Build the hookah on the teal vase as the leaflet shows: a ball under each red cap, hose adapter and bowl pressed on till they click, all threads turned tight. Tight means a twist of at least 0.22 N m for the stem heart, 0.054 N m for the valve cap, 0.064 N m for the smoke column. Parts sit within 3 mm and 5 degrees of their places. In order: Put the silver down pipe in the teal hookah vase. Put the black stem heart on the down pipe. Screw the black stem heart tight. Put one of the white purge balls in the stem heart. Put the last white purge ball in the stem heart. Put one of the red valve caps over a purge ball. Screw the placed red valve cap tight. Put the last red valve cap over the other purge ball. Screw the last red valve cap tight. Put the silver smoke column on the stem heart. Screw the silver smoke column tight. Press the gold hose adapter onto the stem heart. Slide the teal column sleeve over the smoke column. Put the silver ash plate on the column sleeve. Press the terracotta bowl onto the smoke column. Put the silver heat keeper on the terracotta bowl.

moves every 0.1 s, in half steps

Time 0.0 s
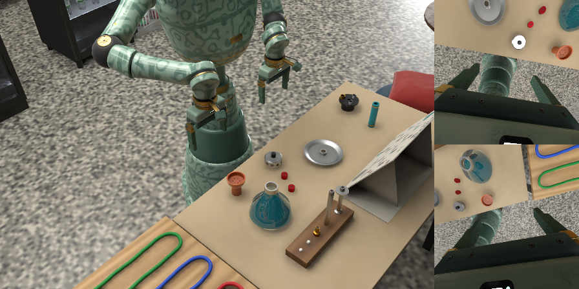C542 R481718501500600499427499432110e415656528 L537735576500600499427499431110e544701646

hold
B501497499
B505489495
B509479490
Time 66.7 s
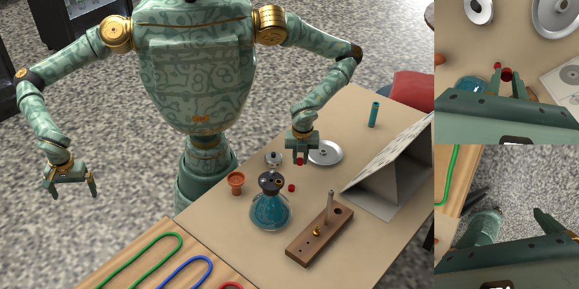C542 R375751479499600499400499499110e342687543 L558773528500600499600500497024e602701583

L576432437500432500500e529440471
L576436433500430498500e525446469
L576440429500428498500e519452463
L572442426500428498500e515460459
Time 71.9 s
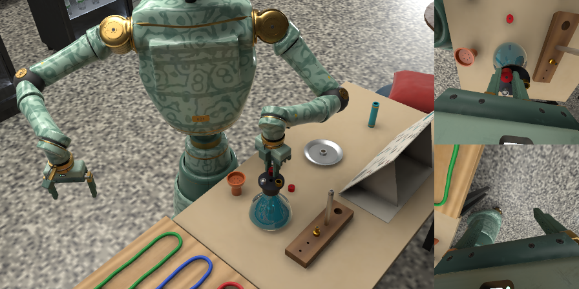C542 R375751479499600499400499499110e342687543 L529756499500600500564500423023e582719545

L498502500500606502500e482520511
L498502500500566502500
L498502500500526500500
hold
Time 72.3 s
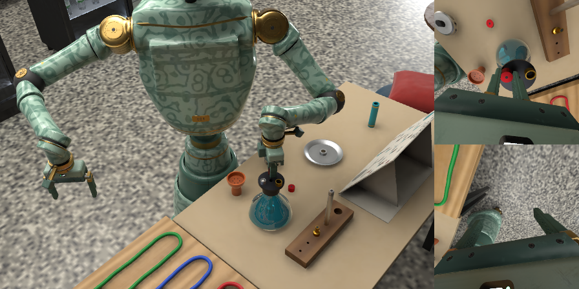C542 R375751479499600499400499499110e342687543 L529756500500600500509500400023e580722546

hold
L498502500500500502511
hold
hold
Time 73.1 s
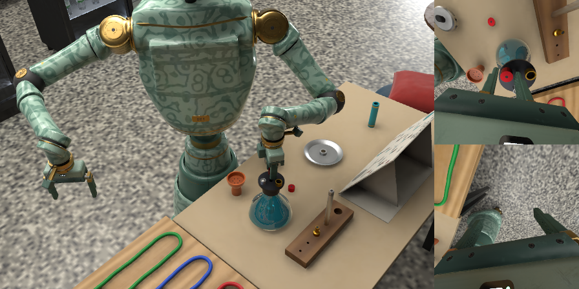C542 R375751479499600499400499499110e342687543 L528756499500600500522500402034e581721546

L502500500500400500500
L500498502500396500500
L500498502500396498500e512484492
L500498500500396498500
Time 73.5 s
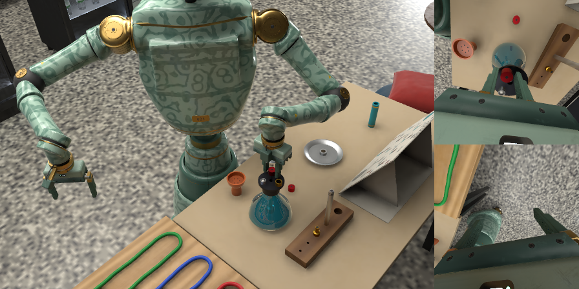C542 R375751479499600499400499499110e342687543 L528756499500600500577500437034e583718544

L500500500500396500500e508488496
L502498500498396500500
L500498502500396498500
L500498500500396498500e508490492
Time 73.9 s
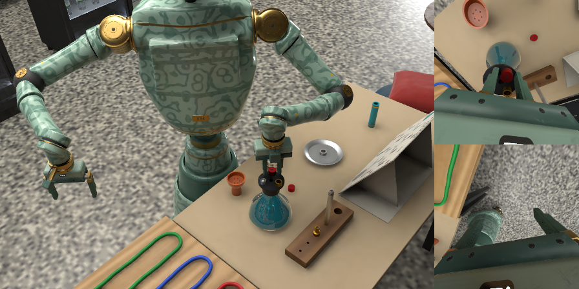C542 R375751479499600499400499499110e342687543 L528756499500600500598500518034e585714543

L500500500500396500500
L500500502500396500500
L502498500500396498500e506490494
L500498500500396498500
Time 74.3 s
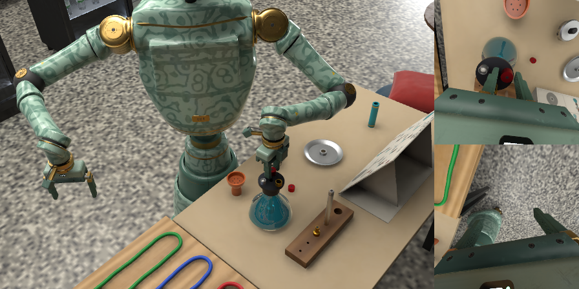C542 R375751479499600499400499499110e342687543 L528756499499600500558500582034e587712541

L500498502500396498500
L500498500500396498500e506490496
L500500502500396500500
L500500502500396500500
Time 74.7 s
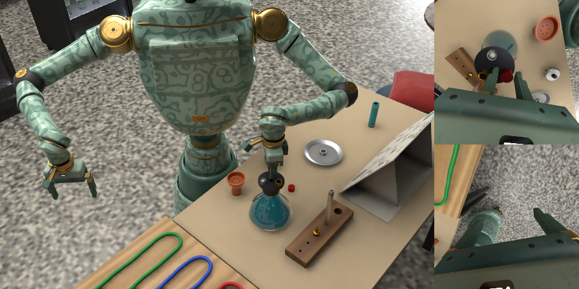C542 R375751479499600499400499499110e342687543 L528756499500600500484500599034e588710540

L500498500500398498500
L500498500500396498500e502494496
L500498500500396500500
L500498502500396500500
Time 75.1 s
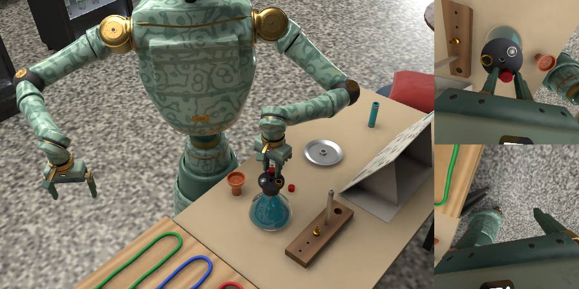C542 R375751479499600499400499499110e342687543 L528755499500600500426499567034e589708539

L502498500500396498500
L500500500500404498500e502496498
L500500500500440500500
L500500502500478500500
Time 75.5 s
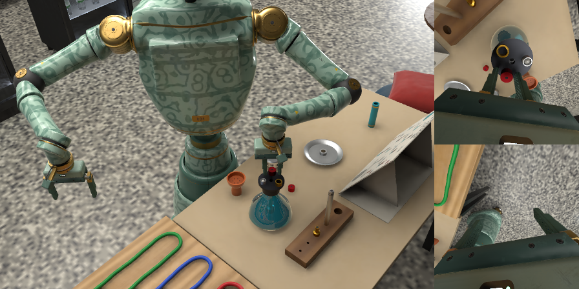C542 R375751479499600499400499499110e342687543 L528755499499600501400499500034e590707539

hold
hold
L500498500500502500485
hold
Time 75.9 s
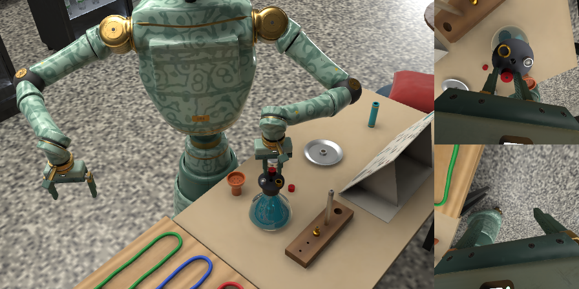C542 R375751479499600499400499499110e342687543 L528755499500600501400500498023e590706539

hold
L500500500
L500500500500508500500
L500500500500542500500
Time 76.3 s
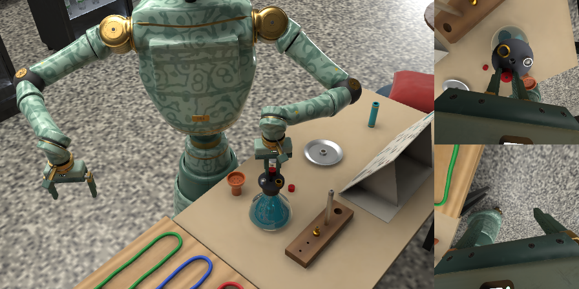C542 R375751479499600499400499499110e342687543 L528755499500600501400500501023e589706539

L500500500500580502500
L500500500500600502500
L500502500500604502500e494514506
L500502500500604502500
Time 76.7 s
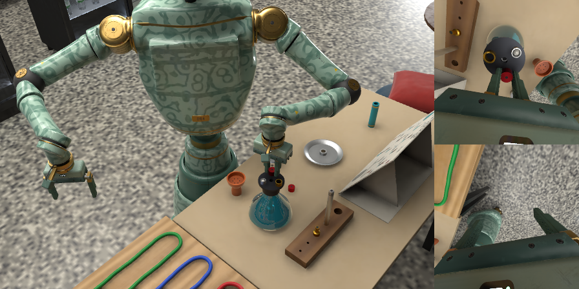C542 R375751479499600499400499499110e342687543 L528755499500600500422499563023e589708539

L500502500500604502500
L500502500500606502500e494512506
L500502500500604502500
L500502500500604500500
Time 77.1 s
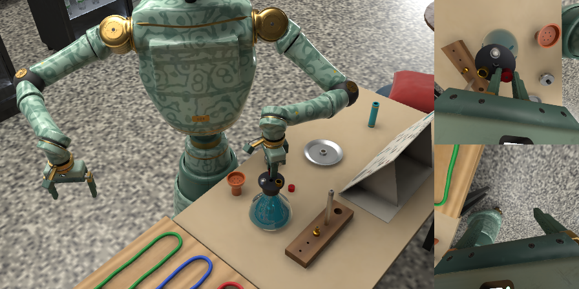C542 R375751479499600499400499499110e342687543 L528755499499600500488500599023e588710540

L500502500500604500500e492512506
L500502500500606502500
L500502500500604502500
L500502500500602502500e492514506
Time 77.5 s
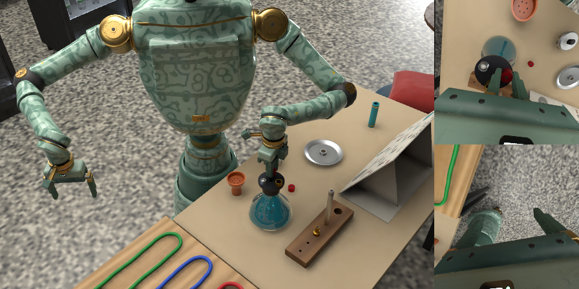C542 R375751479499600499400499499110e342687543 L528755500500600500561500579023e587712541

L500502500500602502500
L500502498500604502500e490516506
L500502498500606500500
L500502500500604502500e490516508
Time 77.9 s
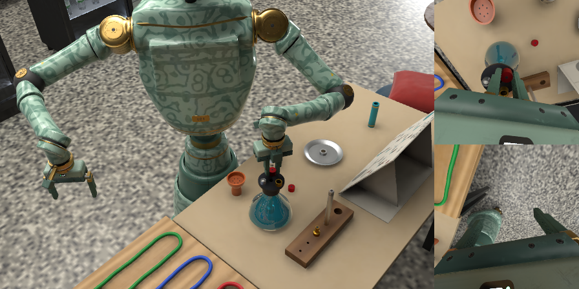C542 R375751479499600499400499499110e342687543 L529756500500600500599500514023e585715542

L500502498500604502500
L498502498500604502500
L498502498500604502500e486518510
L498502500500604502500
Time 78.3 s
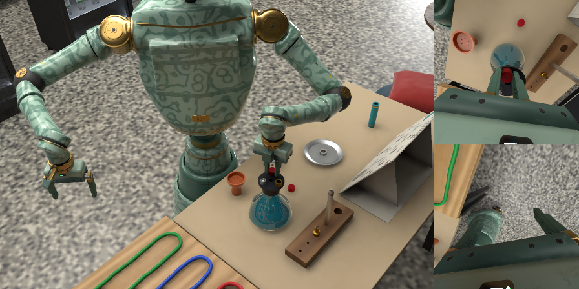C542 R375751479499600499400499499110e342687543 L529756500500600501581500441023e583717544

L498502500500604502500
L498502498500604502500e484520511
L498502498500598502500
L498502500500562502500
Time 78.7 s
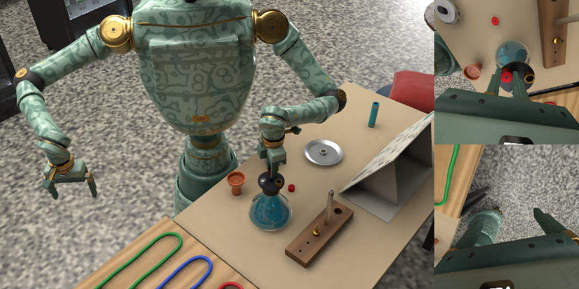C542 R375751479499600499400499499110e342687543 L529756499500600500518500402023e581721546

L498502500500522502500
hold
hold
L498502500500500500511
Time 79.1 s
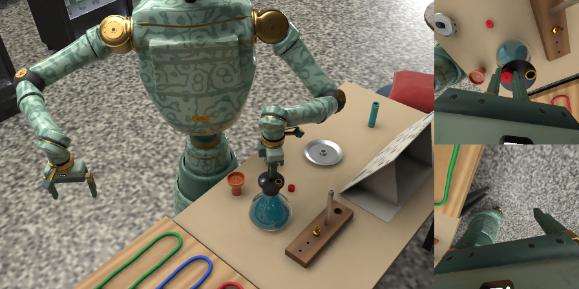C542 R375751479499600499400499499110e342687543 L529756500500600500508500400023e581721546

hold
hold
L500498500
L500498500500492500500
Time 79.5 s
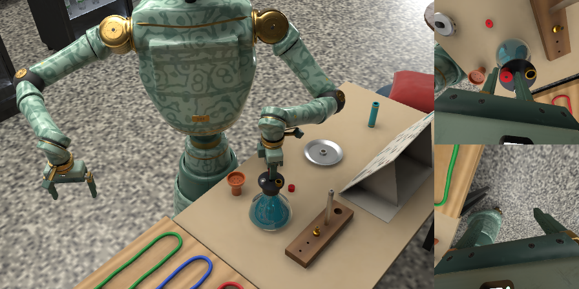C542 R375751479499600499400499499110e342687543 L528756499500600500508500400034e580721546

L500500500500456500500e504496498
L500500502500418500500
L502498502500400500500e512486494
L502498500500396498500
